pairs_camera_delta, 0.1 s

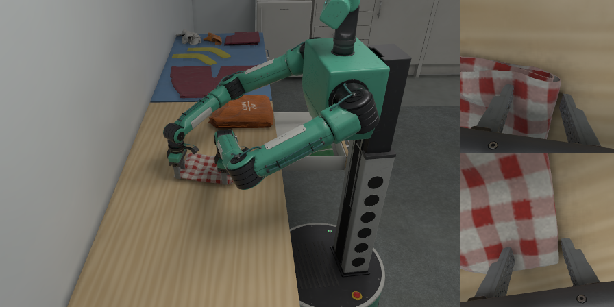R -223 81 1817, 5 79 61, -22 60 -77, 56. L -16 104 1776, 3 79 62, -22 61 -76, 55. Base. Camera 1896, -3 -82 -57

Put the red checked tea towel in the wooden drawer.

R: position x=+0 y=+3 z=+3 | L: position x=+0 y=+3 z=+3
